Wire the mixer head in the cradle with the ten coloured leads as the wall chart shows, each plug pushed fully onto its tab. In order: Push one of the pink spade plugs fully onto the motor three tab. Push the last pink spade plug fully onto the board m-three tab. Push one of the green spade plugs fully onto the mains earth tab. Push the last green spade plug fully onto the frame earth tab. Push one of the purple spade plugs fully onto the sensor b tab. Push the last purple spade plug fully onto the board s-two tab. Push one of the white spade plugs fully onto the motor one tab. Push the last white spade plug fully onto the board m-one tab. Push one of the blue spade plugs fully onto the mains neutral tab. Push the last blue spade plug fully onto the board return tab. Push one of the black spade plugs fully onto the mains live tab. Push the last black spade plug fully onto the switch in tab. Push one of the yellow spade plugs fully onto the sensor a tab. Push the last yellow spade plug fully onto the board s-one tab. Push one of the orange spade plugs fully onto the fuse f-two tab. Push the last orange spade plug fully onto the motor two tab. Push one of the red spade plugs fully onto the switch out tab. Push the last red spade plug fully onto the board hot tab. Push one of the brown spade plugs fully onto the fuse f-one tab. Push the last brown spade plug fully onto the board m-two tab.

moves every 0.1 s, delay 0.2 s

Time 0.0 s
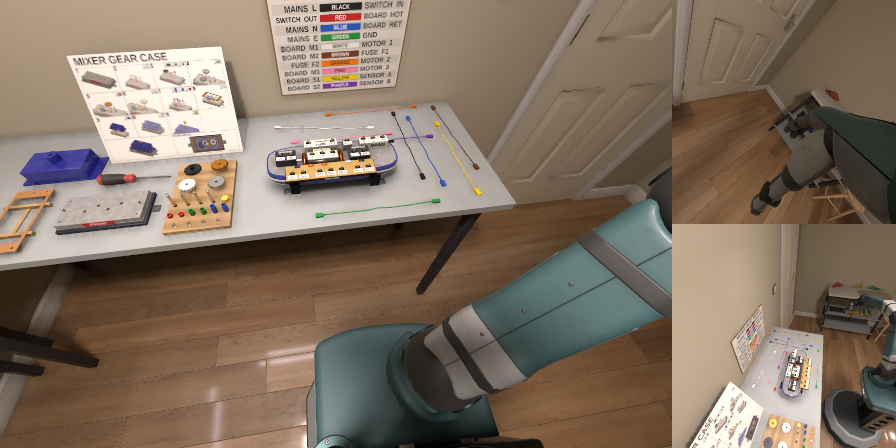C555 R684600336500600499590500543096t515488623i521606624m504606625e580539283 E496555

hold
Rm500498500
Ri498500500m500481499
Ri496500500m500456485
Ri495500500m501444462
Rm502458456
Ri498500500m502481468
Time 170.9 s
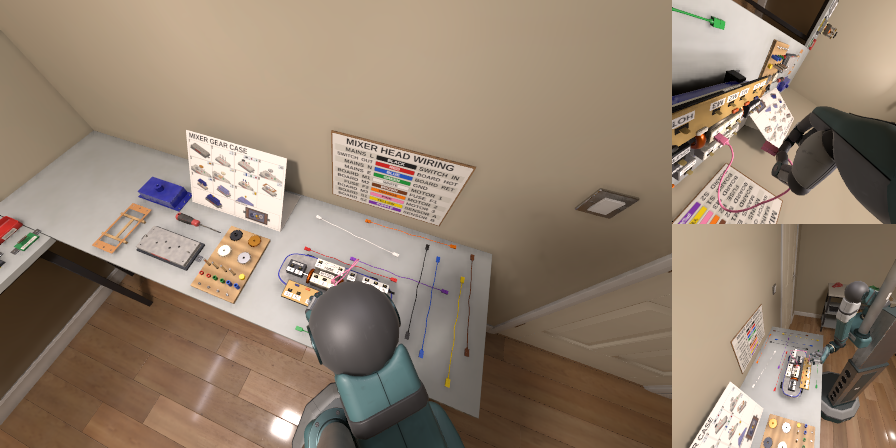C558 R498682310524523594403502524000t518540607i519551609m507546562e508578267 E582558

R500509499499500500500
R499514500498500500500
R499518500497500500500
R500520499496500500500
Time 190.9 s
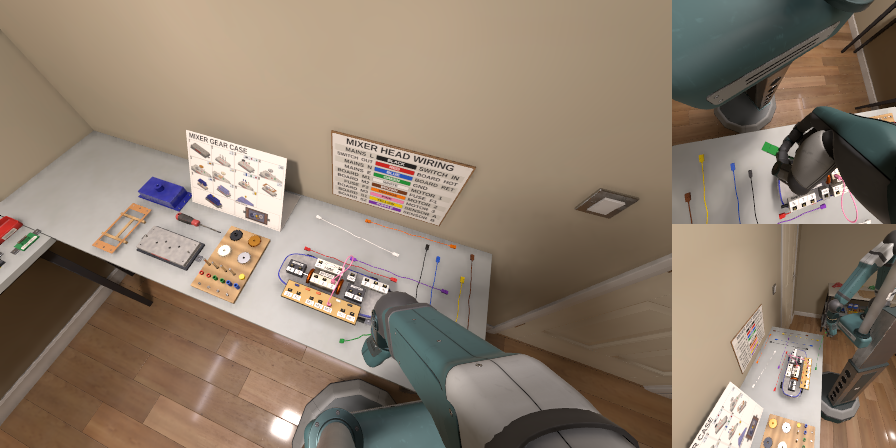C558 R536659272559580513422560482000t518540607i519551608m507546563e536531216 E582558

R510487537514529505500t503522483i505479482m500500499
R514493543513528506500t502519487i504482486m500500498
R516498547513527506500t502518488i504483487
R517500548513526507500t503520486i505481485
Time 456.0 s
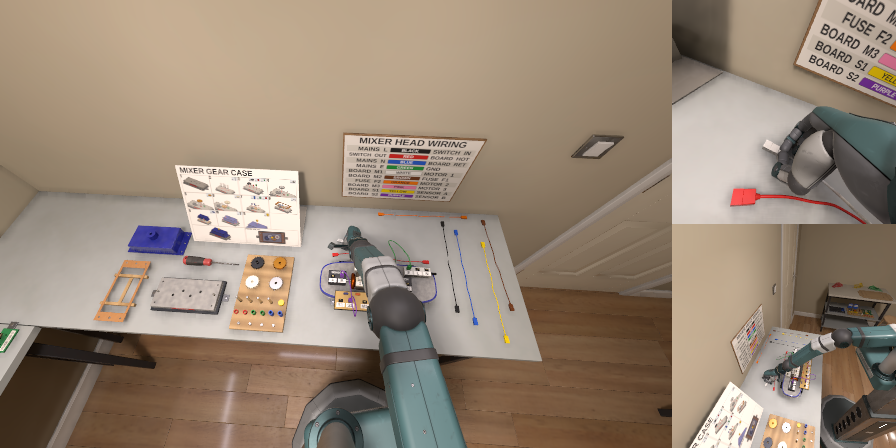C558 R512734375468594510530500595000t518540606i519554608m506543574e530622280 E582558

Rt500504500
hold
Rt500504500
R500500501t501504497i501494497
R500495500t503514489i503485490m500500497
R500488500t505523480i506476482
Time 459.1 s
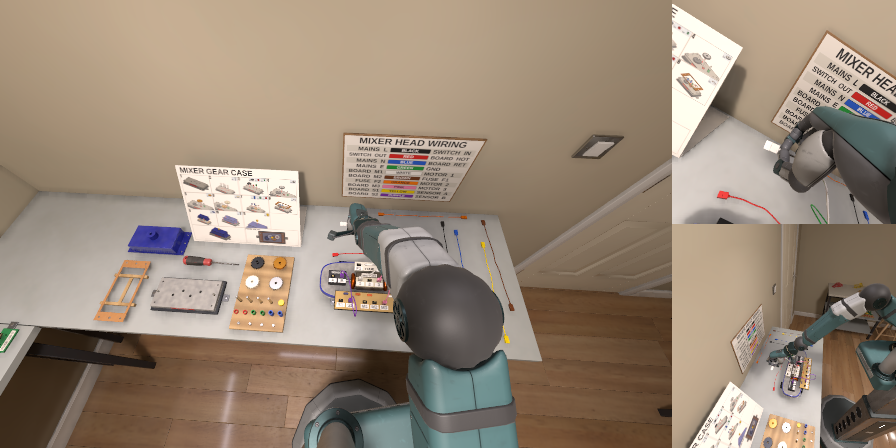C558 R513681361482597515510486599000t517544606i519555608m506545563e531568267 E582558

R496499467511480480500
R496499468512481479500
R497500467512481479500
R498500466512482479500
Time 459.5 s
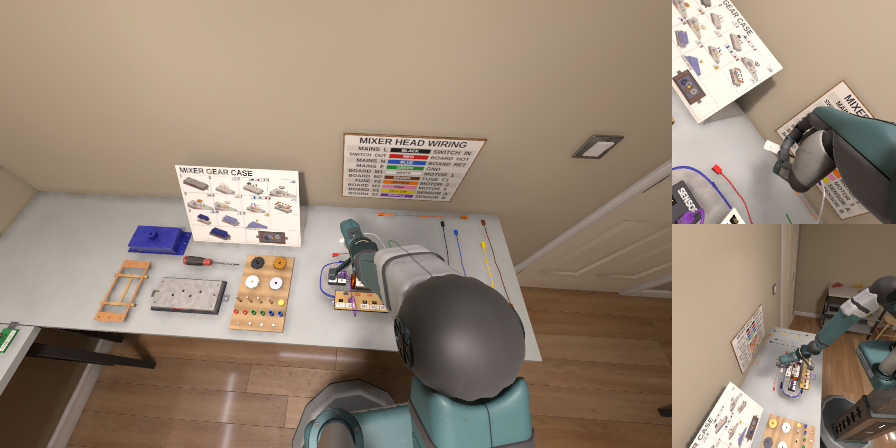C558 R513679348504596529474473593000t518544606i519555607m506545563e529561262 E582558

R502501465512484478500
R507503464513485477500
R514505464514487477500
R520507463513489477500
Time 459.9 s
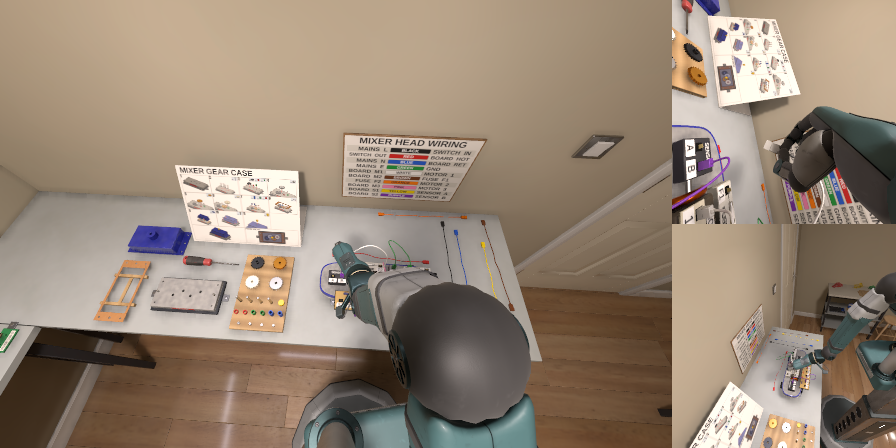C558 R513679334523584550442471576000t518544606i519555607m506545563e527558259 E582558

R523510466512492478500
R523513470511494480500
R520517477508497485500
R514519484505498490500
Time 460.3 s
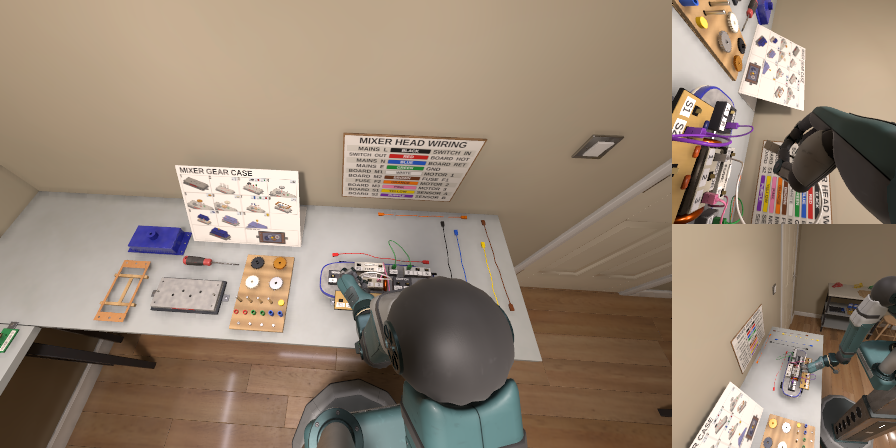C558 R522681318539559571421482558000t518544606i519555607m506545563e527565265 E582558

R508517492503499494500t505524480i505478482
R504513497t504521484i504481486m500501499
R502507499t503518487i503484489m500501498
R501503500t502514491i502487492
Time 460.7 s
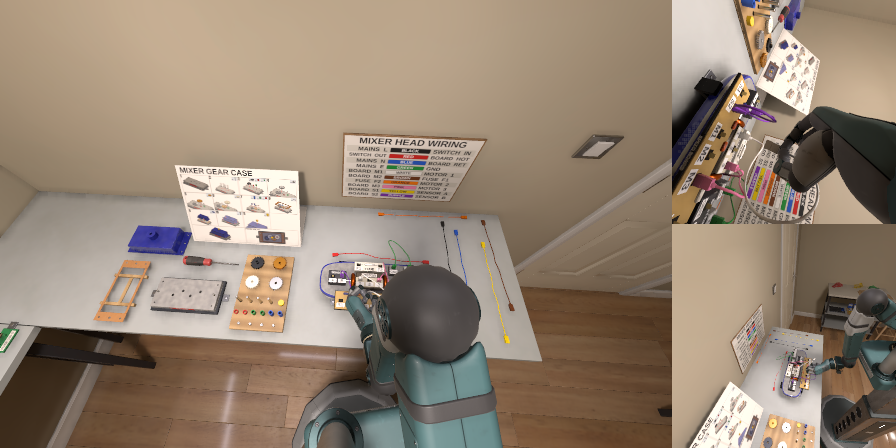C558 R527687312544549576417489555000t518544606i519555607m506545563e527573270 E582558

Rt502513492i502488493
Rm500500501
Rt502513491m500499501
hold
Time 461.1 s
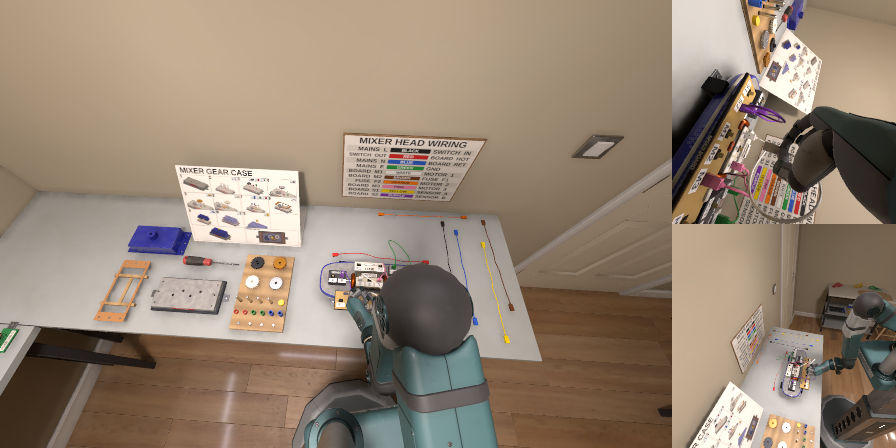C558 R528689312544548576417489555000t518543607i520555608m506546561e528576271 E582558

hold
hold
hold
hold
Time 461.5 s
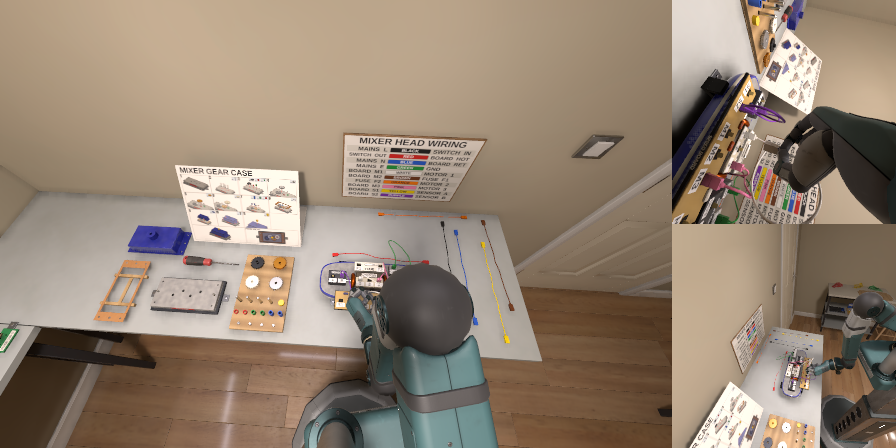C558 R528689312544548576417489555000t517543607i519555608m506545562e528576271 E582558

hold
hold
hold
hold
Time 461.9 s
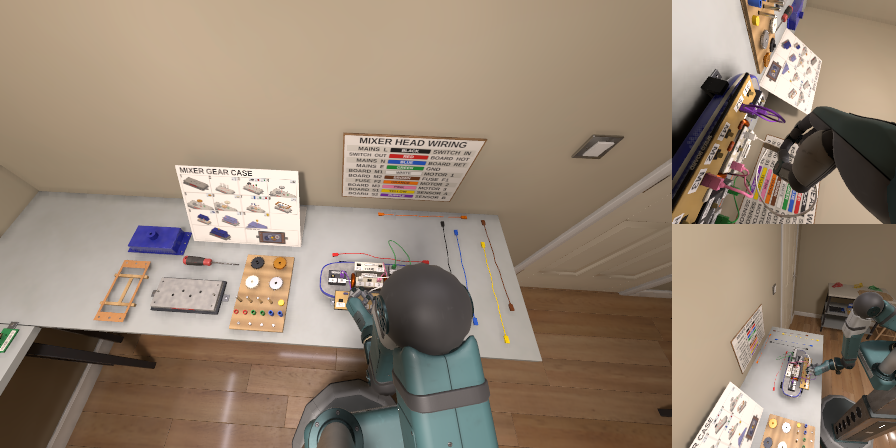C558 R528689312544548576417489555000t517543607i519555608m506545562e528576271 E582558

hold
hold
hold
hold
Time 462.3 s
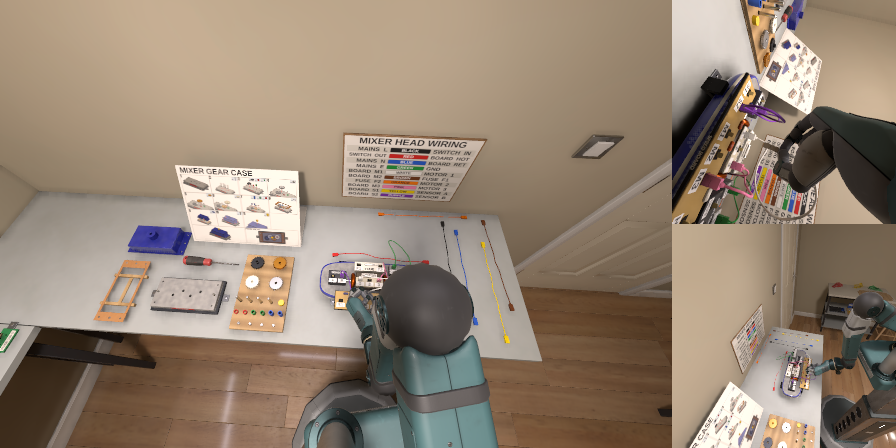C558 R528689312544548576417489555000t517543607i519555608m506545562e528576271 E582558

hold
hold
Rt502511493i502490494
Rt502509494i502492495
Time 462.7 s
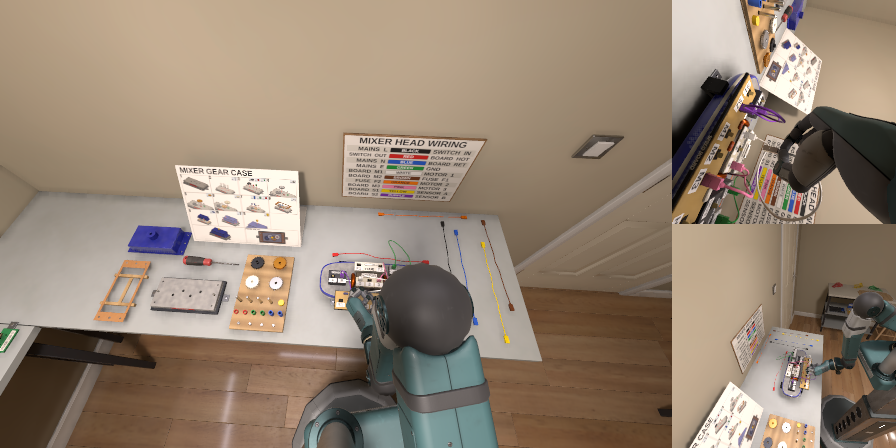C558 R528689312544548576417489555000t517543607i519555608m506545562e528576271 E582558

Rt501507495i501493496
Rt501506496i500494497
Ri500495497
Rt501505497m500500501
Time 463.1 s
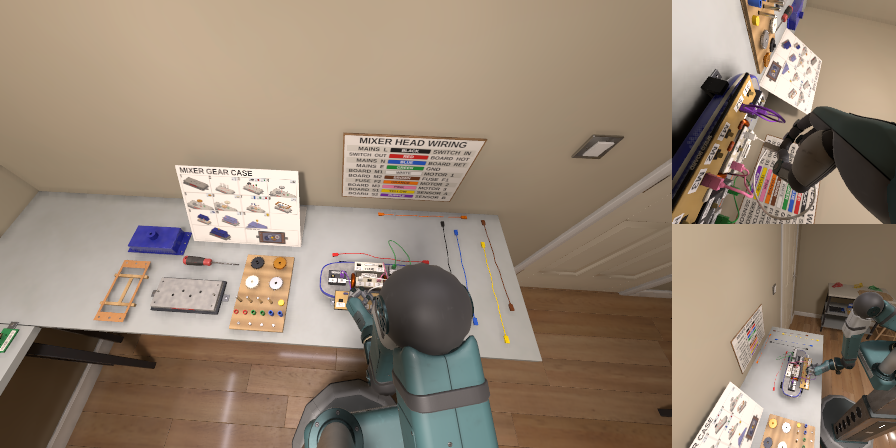C558 R528689312544548576417489555000t518543607i520556608m506545562e528576271 E582558

Ri501496497
Ri501496498m500500502
Rt501504498
hold
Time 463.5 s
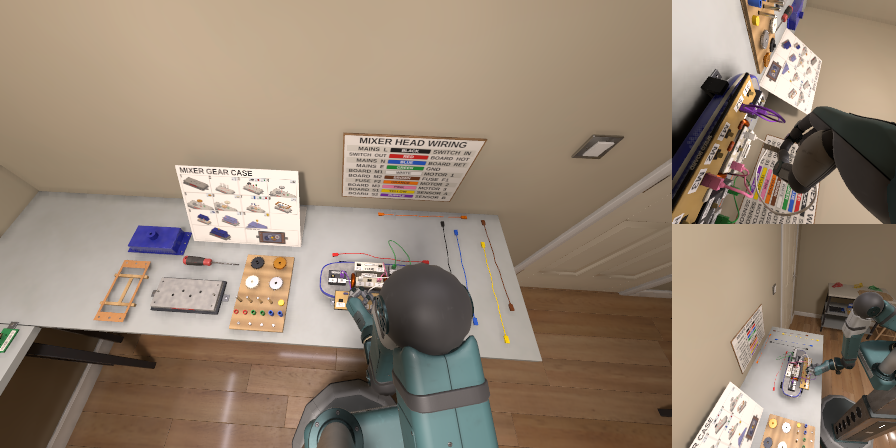C558 R528689312544548576417489555000t517542607i519556608m506545563e528576271 E582558

Ri500496498m500499501
Rm500499502
Ri500497498
Rt501503498m500500502
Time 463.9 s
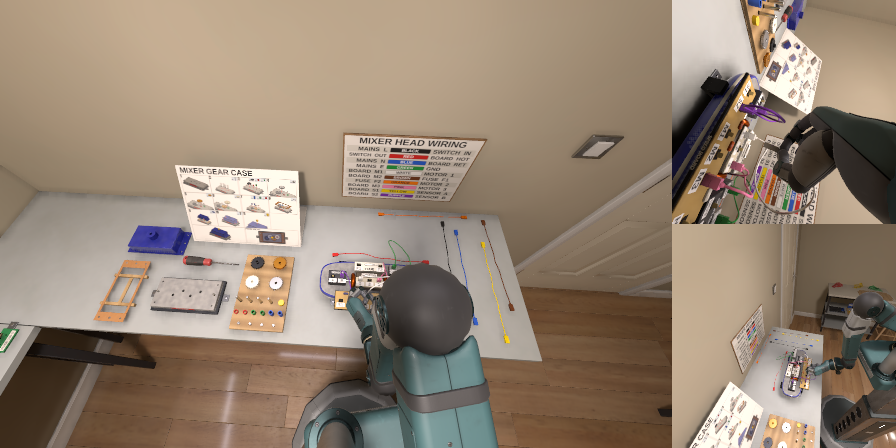C558 R528689312544548576417489555000t517542607i519556608m506544564e528576271 E582558

Rm500500502
hold
hold
Rm500500501
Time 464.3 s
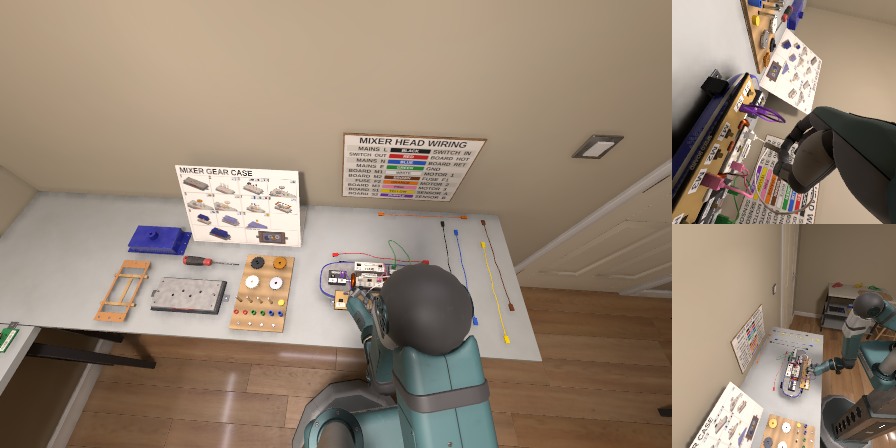C558 R528689312544548576417489555000t517542607i518556608m506544567e528576271 E582558

hold
hold
Rt501505498i501496498m500500501
Rt502509496i502492496
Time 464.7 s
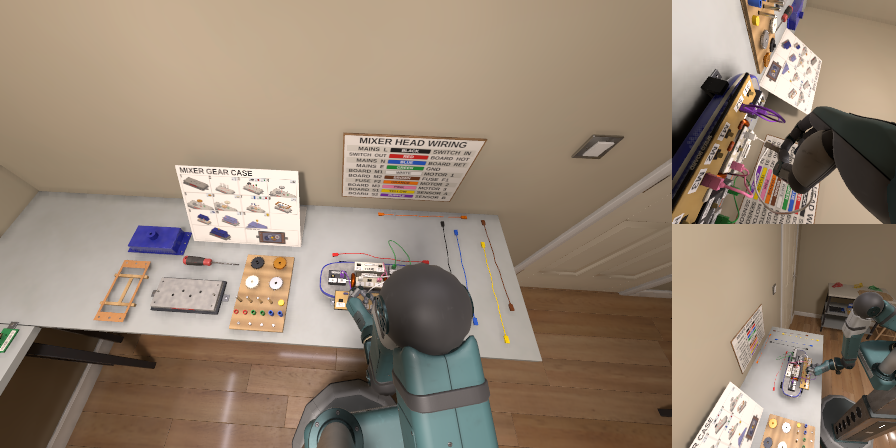C558 R528689312544548576417489555000t517542607i519556608m506544568e528576271 E582558

Rt502513492i502488493m500500499
Rt502514491i502487492m500500497
hold
Rm500500497
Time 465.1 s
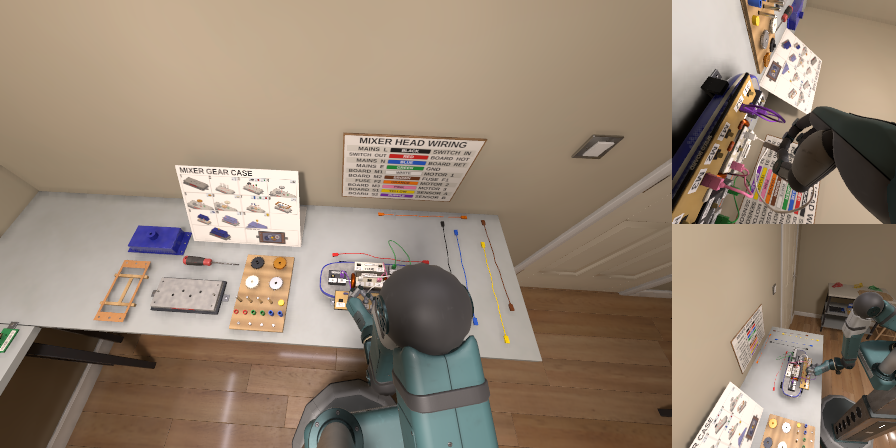C558 R528689312544548576417489555000t519543607i522555608m506544568e528576271 E582558

Rm500501498
Ri501487492m500501498
hold
R499496501500500501500
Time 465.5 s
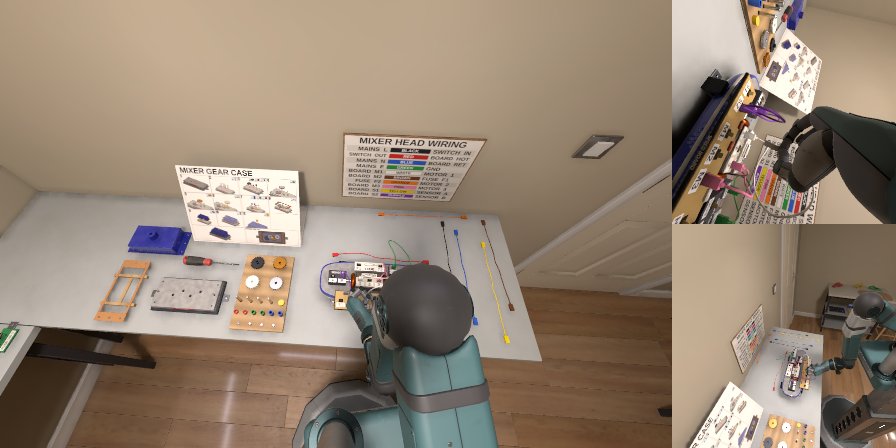C558 R528689312544548576417489555000t518543607i520556608m506544564e528576271 E582558

R497489503499500502500
R491483510496501506500
R484481520493502512500
R478482529490504517500
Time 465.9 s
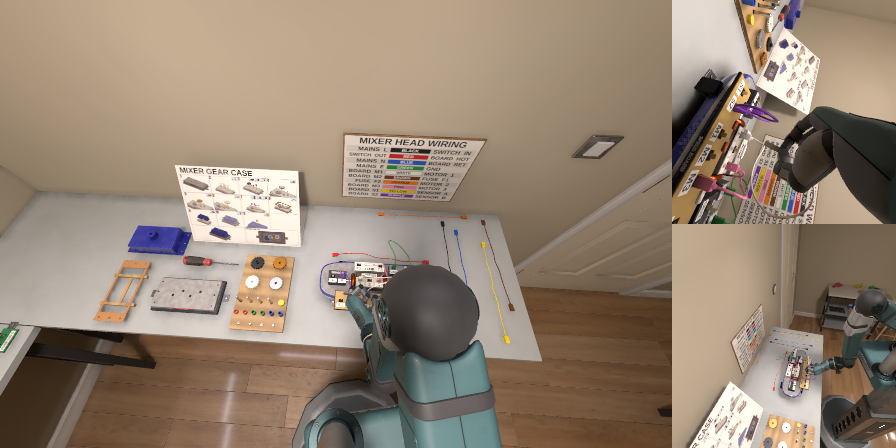C558 R527686313543550575418488556000t517543607i519556608m506545563e528573270 E582558

R475485535487507521500
R476488538486509523500t503516489i503485490
R481491538486512523500t504519486i504482487
R488494538485514523500t504521483i504480485
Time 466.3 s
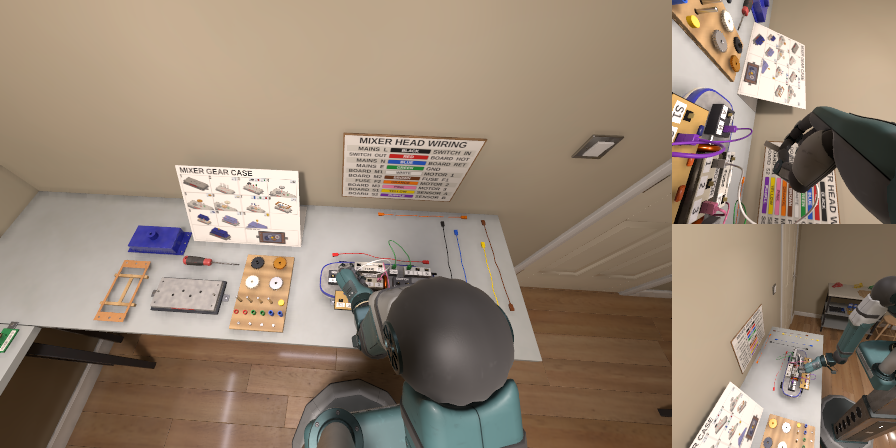C558 R517680326533571562428477565000t517543607i519556608m506545563e527561262 E582558

R495496536486516522500t505523481i505478483
R499498535486517521500t505525479i505476481
R502500534486519521500t506526478i506476480
R503501534487520520500
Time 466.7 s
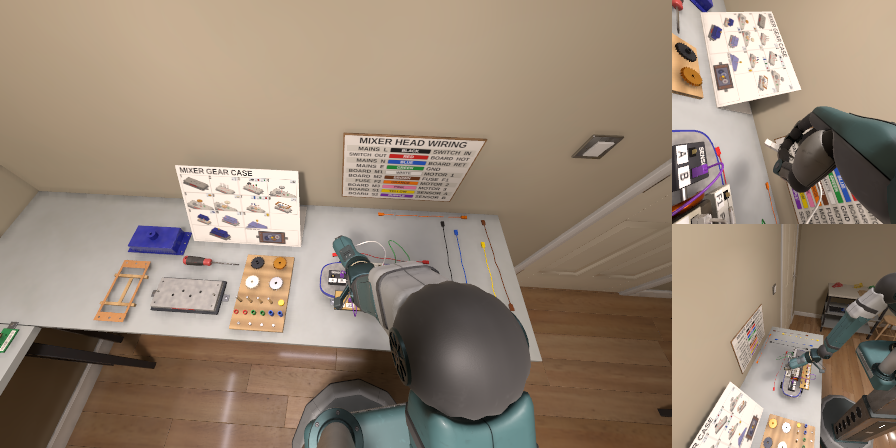C558 R512679343515592536457473586000t517544607i519555608m506545563e528559260 E582558

R504502533488520519500
R504502533488520519500
R504503534488521519500
R504511533489521517500
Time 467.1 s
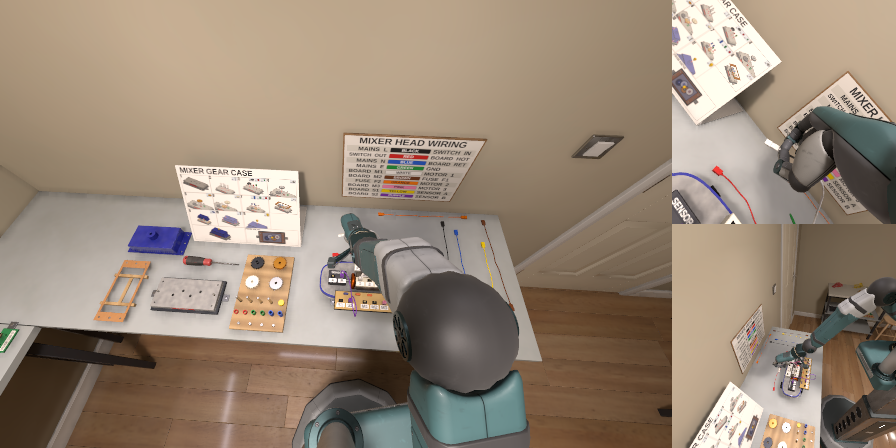C558 R513680355497598518487482597000t517544607i519555608m506545563e529563264 E582558

R505523531491519515500
R504534524494514510500
R503543515497508505500
R502547508499503502500
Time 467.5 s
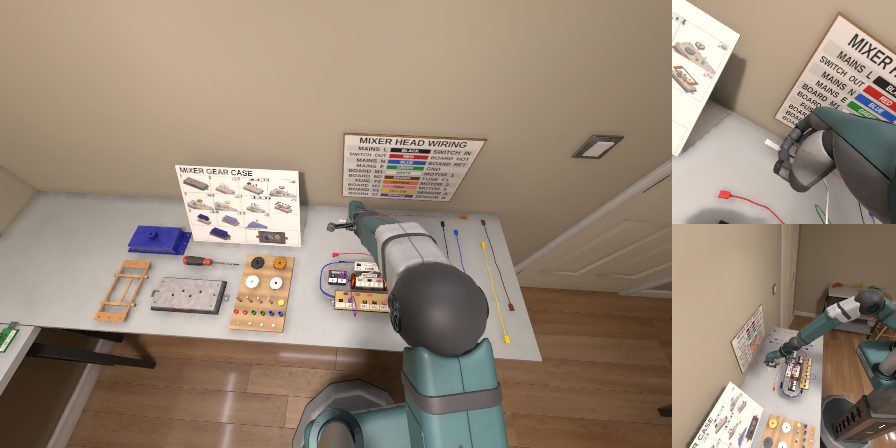C558 R513689369476597506520499598000t517544607i519555608m506545563e531579273 E582558

R501548505
R501547505
R501547504
R501544504
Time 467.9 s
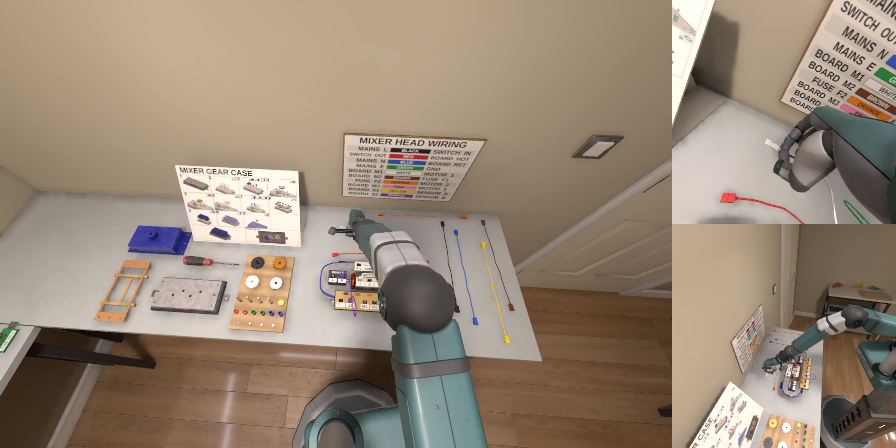C558 R514706372475597505523501597000t517544607i519555608m506545563e531592278 E582558

R501539503
R501533502
R500527501t505525479i505477482m500501499
R500520501t505522483i505480485m500501498
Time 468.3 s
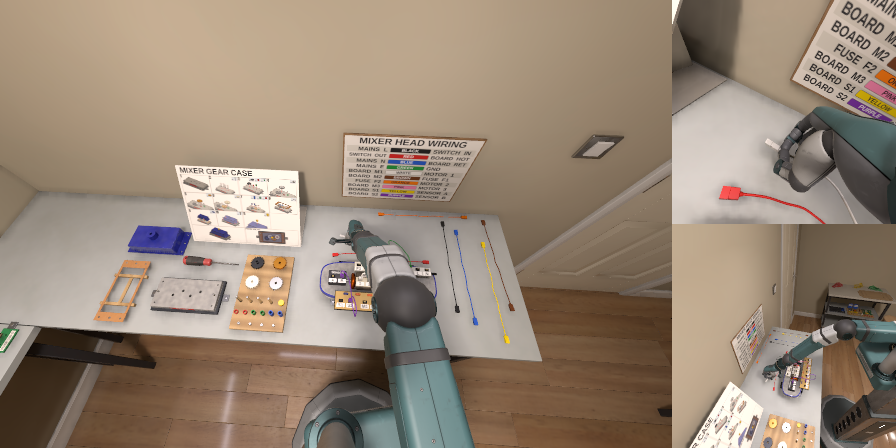C558 R514725374475597505523501597000t517544607i519555608m506545563e531610280 E582558

R500515500t504518486i504483488m500501497
R501509500t503516488i503485490m500500499
Rt502506494i502493495m500499505
Rt501494499i500502499m500499508
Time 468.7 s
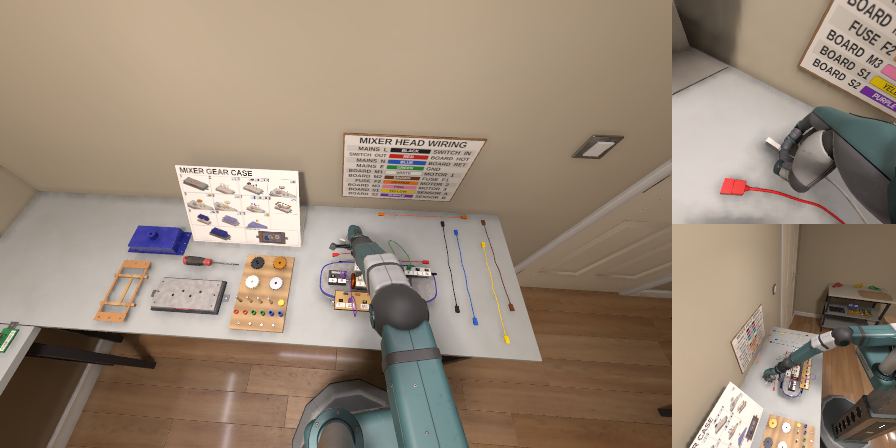C558 R514733374475597505523500597000t517543607i519555608m506546561e531620280 E582558

R500500499t500490500i499506500m500499508
Rt500490500i498506500m500500506
Rm500500506
Rt500498500m500499504
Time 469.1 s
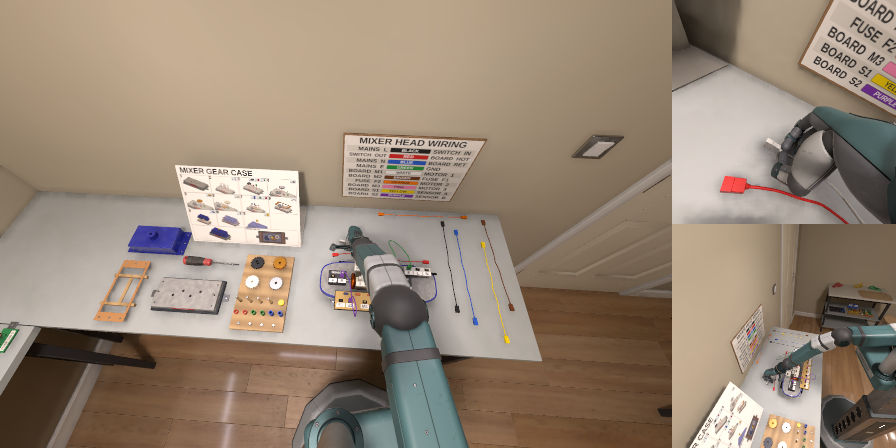C558 R514733374475597506523500597000t518537606i519559607m506544569e531621280 E582558

Rm500499503
hold
Ri500499500
R500500500
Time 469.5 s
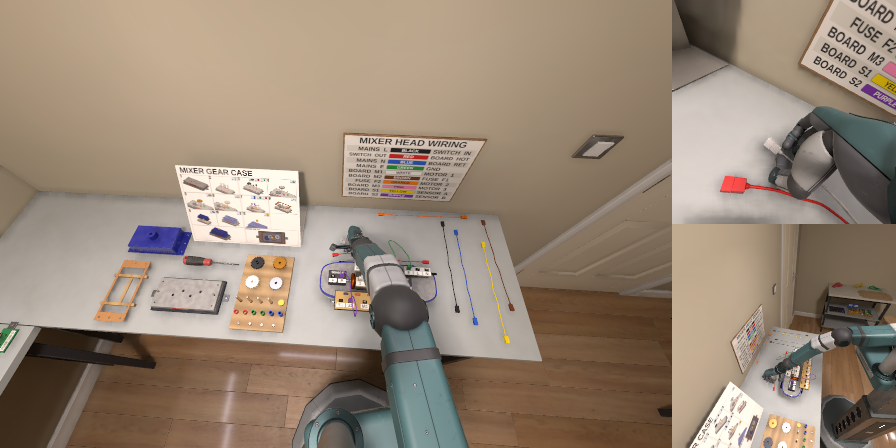C558 R514733374475597506523500597004t518533606i518562608m506543574e531621280 E582558

R500501500
hold
hold
hold
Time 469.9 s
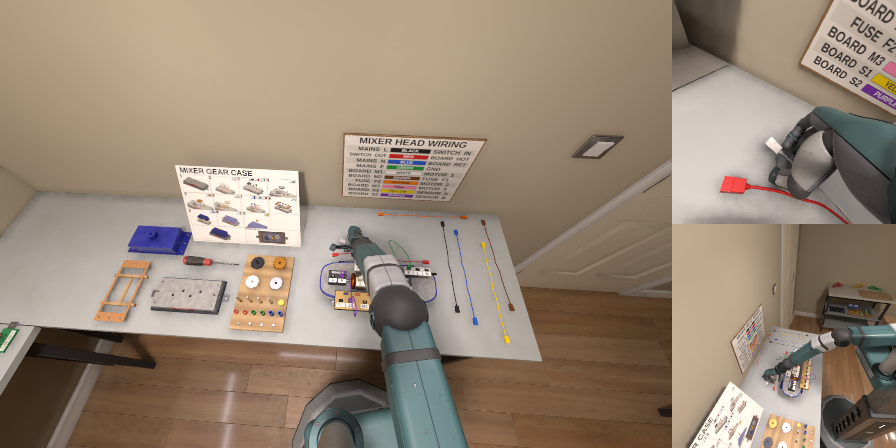C558 R514734374475597506523500597004t518533606i518561608m506543574e531621280 E582558

hold
hold
hold
hold
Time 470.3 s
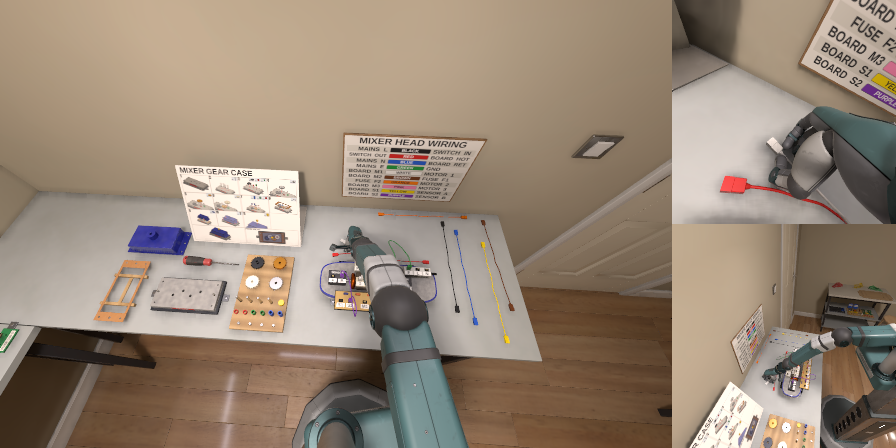C558 R514734374475597506523500597004t518533606i518561608m506543574e531621280 E582558

Rt500504500i500495500
R500501500
Rt500504500i501495500
Ri501495500
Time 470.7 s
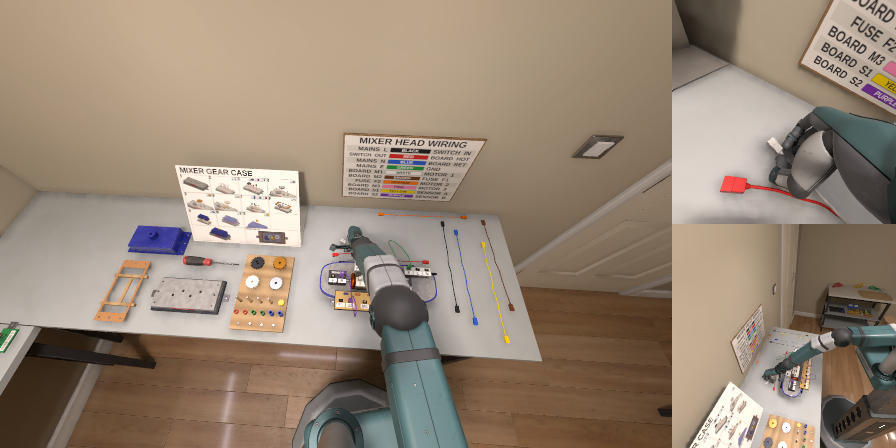C558 R514734374475597506523500597000t518535606i518558608m506543574e531621280 E582558

Ri500501500
Rt500502500i500501500
Rt500503500
hold
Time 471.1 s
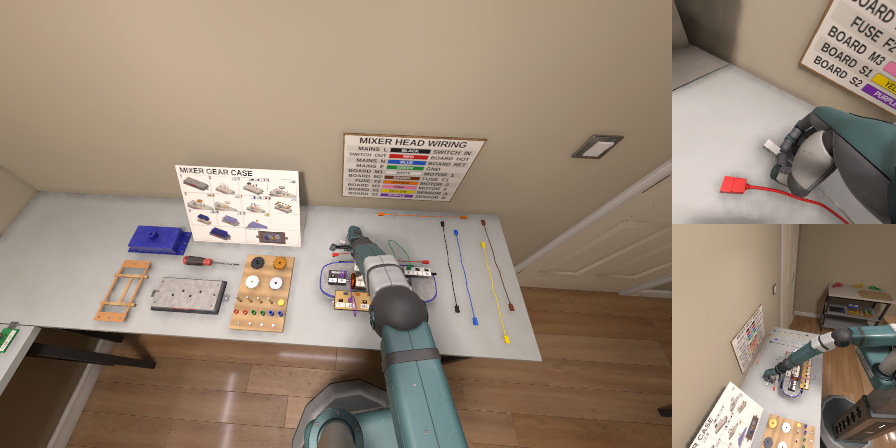C558 R514734374475597506523500597000t518538606i519556608m506543574e531621280 E582558

Rt500504500
hold
Rt500504500
Rt500504500
hold
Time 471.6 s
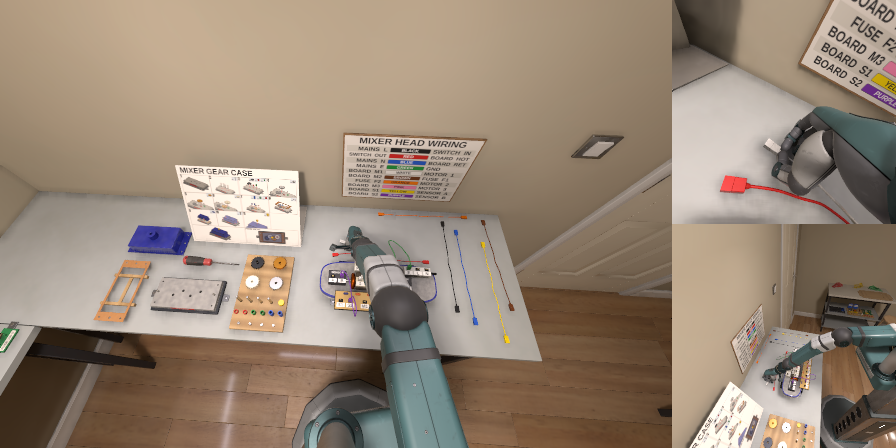C558 R514734374475597506523500597000t518540606i519558608m506543574e531621280 E582558

Rt500504500
Rt500504500
Rt500504500
Rt500503498i500496498
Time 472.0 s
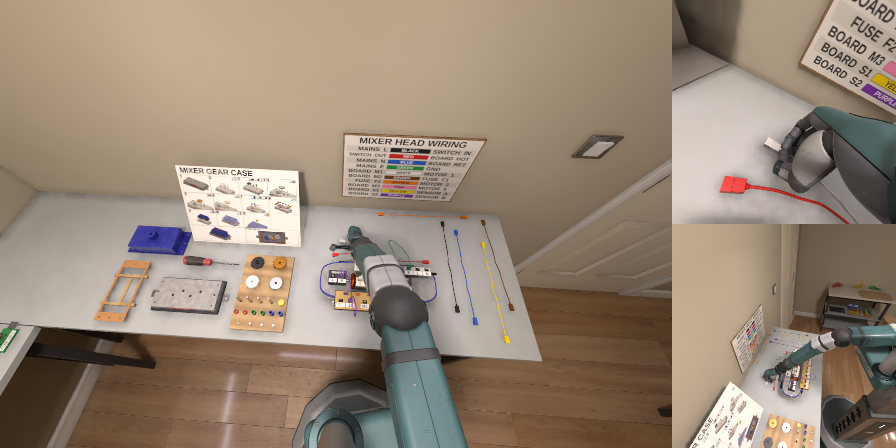C558 R514734374475597506523500597000t518543607i519558608m506543574e531621280 E582558

Rt502513490i503485491m500500497
Rt504521482i505477483
Rt505525478i506475480m500500497
Rm500500497
Ri506477482m500500497
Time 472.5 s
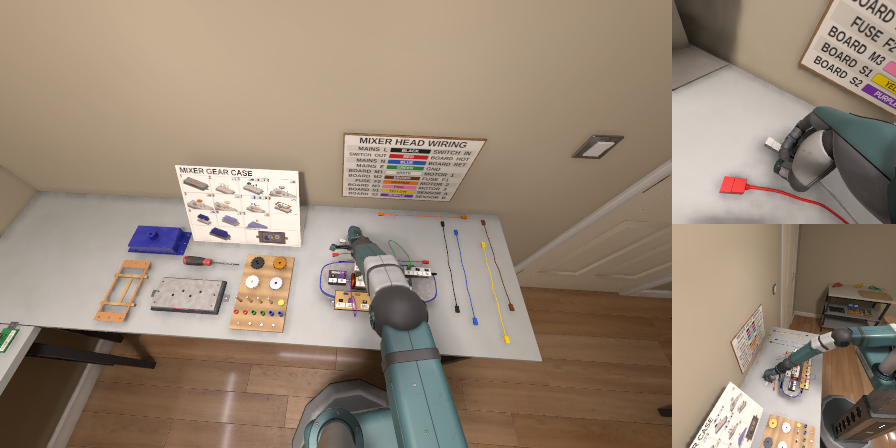C558 R514734374475597506523500597000t518545606i518557608m506543572e531621280 E582558

Rt505521483i505479485m500500497
Rt504518486i504482487m500500497
Rt503515490i503485491m500500497
Rt502511492i502488493m500500497
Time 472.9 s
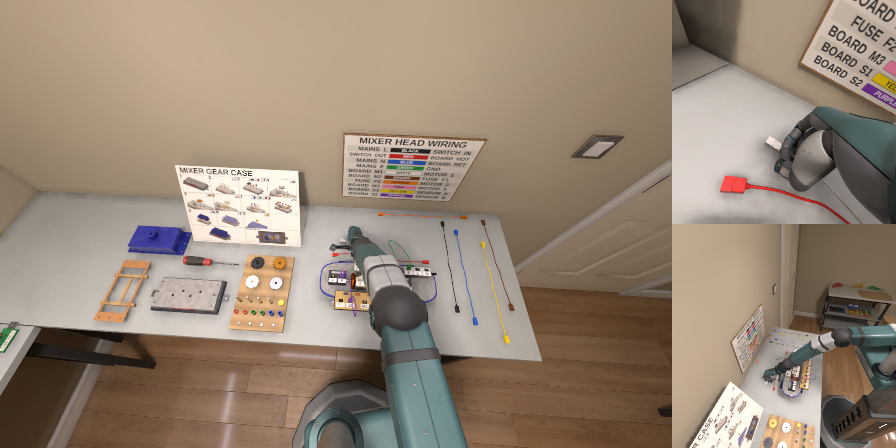C558 R514734374475597506523500597000t517546605i519555607m507543569e531621280 E582558

Rm500500497
Rm500500497
Rm500501498
hold
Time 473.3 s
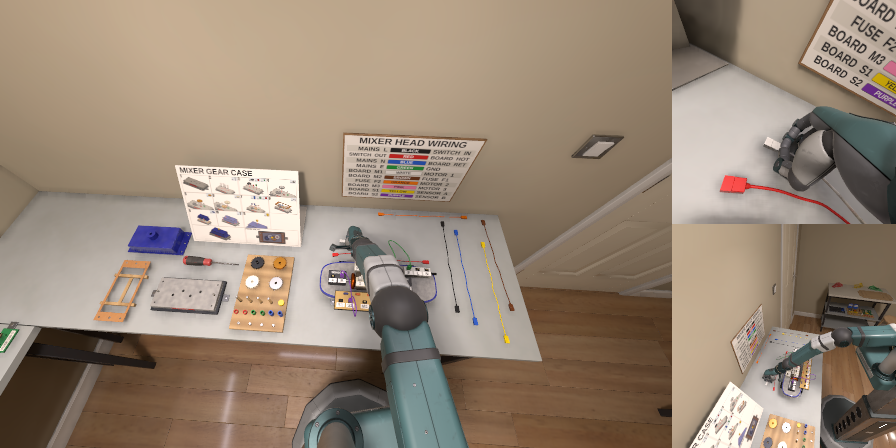C558 R514734374475597506523500597000t519545606i521555608m507543565e531621280 E582558

Rm500501499
hold
R500498500
R500493499
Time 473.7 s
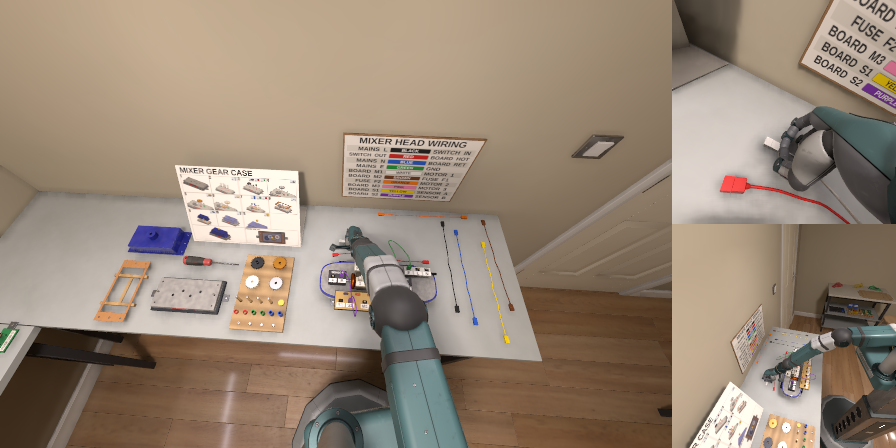C558 R514734374475597506523500597000t519545606i522555608m507545563e531621280 E582558

R501485499
R502478500
R503475500500501500500
R504474499
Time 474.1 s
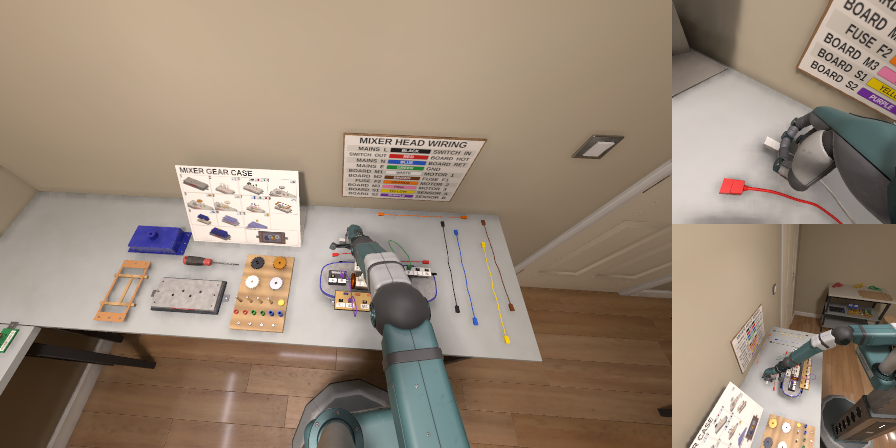C558 R514730374475597506523500597000t519545606i522555608m507545562e531618280 E582558

R504476499
R504480499
R504483499
R503487499500501500500
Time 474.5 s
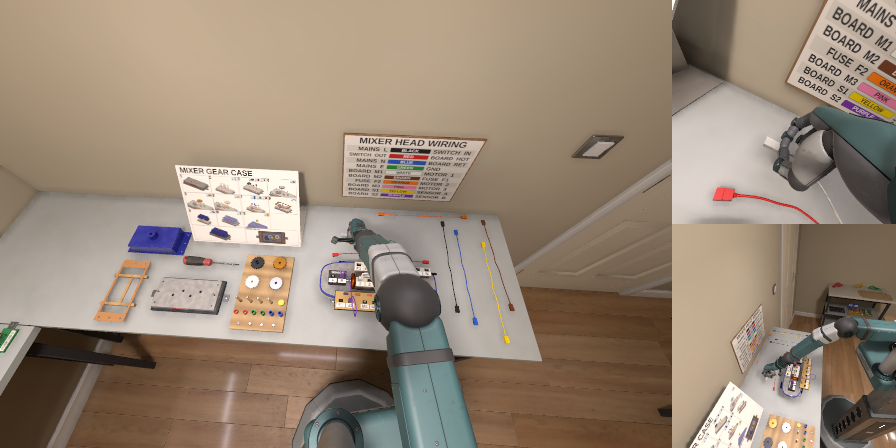C558 R516719374475597506523500597000t519545606i522555608m507545562e531607280 E582558

R502491499
R501496499
hold
hold
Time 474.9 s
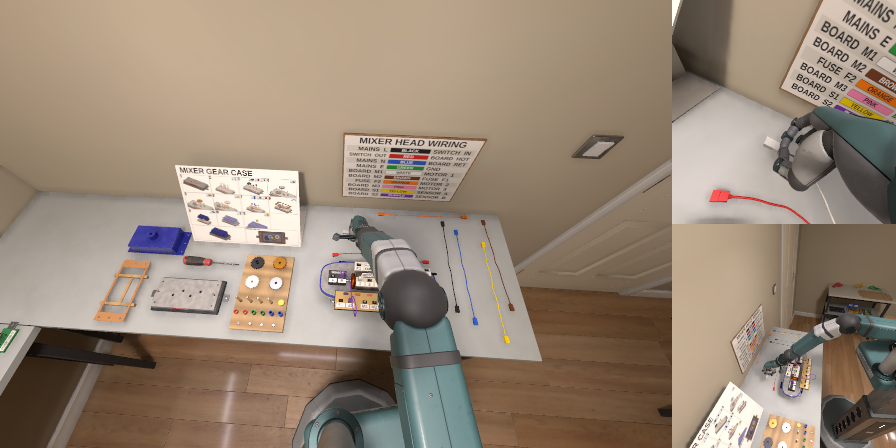C558 R517714373475597506524500597000t519545606i522555608m507545562e532601280 E582558

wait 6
R500489498
R500478497
R500465495
R499456492
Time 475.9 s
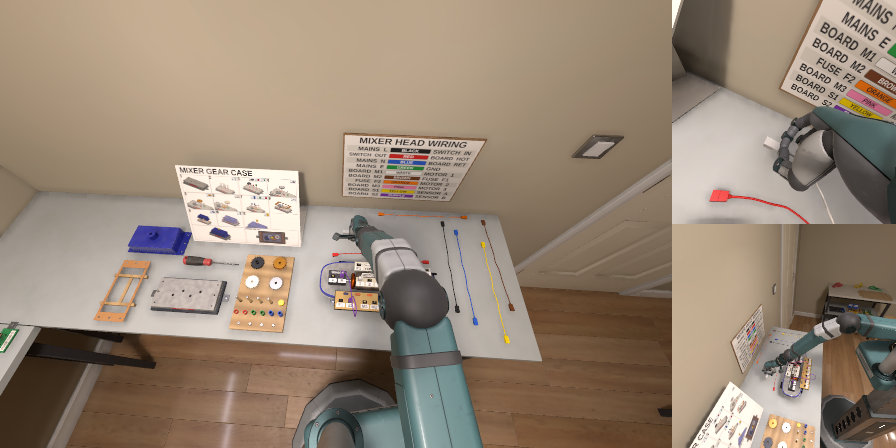C558 R517713373475597506524500597000t519545606i522555608m507545562e532600279 E582558

R499448490501498499500t501513491i500487492
R498447486502495496500t502515489i501485490
R496454479507488491500t503518487i502483488
R494464472511482486500t505520484i505480485
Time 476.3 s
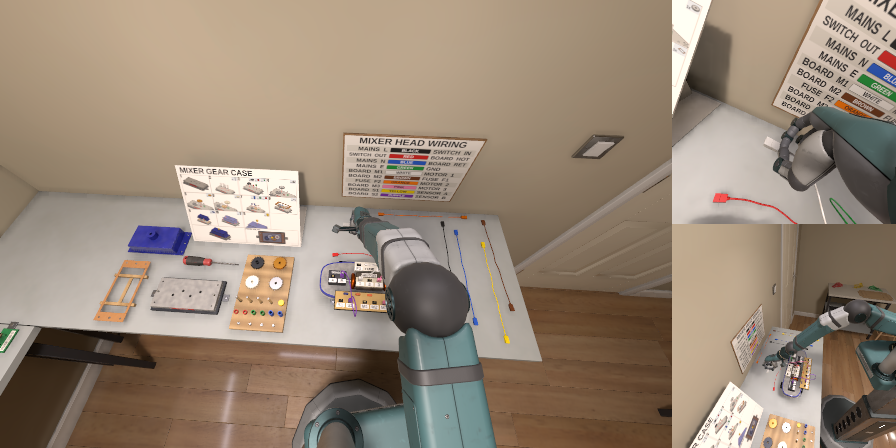C558 R517692369476597508522498597000t518545606i520555608m507545562e532578273 E582558

R494478469514479483500t506522482i506478483
R493489469515479481500t506524479i506476480
R493496469515480480500
R493497470516481480500
